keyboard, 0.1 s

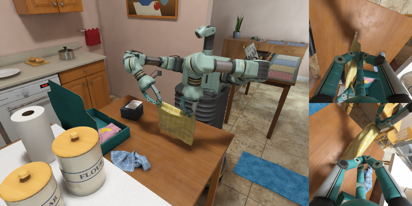R 18 459 826, 59 67 -46, -49 -16 -86, 0, tips 0 0 144, 4 7 149, -9 5 149. L 160 465 714, -4 100 0, 14 1 -99, 2, tips 0 6 147, 7 -7 147, -9 -7 147. Base. Camera 710, -1 50 87, 100 1 0

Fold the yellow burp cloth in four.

R> z52 L> z41
